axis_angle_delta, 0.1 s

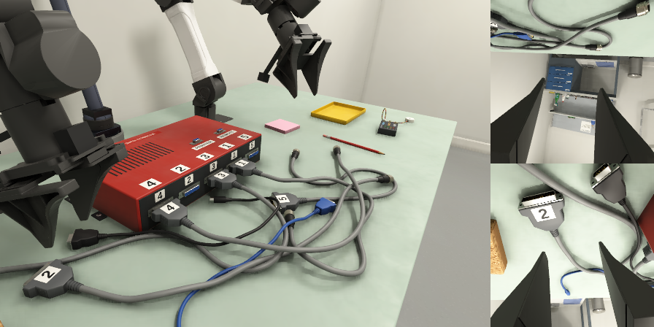R 306 -254 75, 34 9 -94, -31 95 -2, 55. L 362 296 153, 71 -32 -63, 42 91 2, 57. Camera 665 -405 334, -49 75 -44, 82 56 5

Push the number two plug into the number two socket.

right position: -0.5 -2.3 -1.3; rotation: 0.07 0.22 0.97 1.0; gripper: 5.5
left position: 0.0 0.0 0.0; gripper: 5.6
